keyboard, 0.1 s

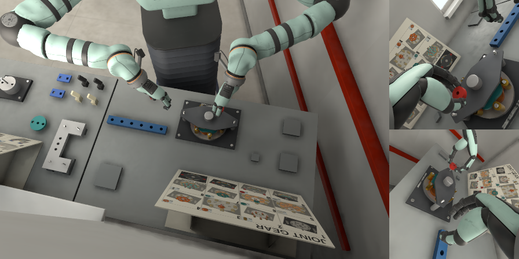R -140 803 413, 0 100 0, 84 0 -54, 36, tips 13 15 104, 20 64 106, 5 63 106. L 62 804 387, 0 100 0, 45 0 89, 20, tips 13 -23 104, 20 -55 105, 6 -55 104. Base. Camera 924, -3 93 36, 100 3 0

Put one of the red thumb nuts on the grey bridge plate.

R> x1 L> d14 f3 s8 q3 x15
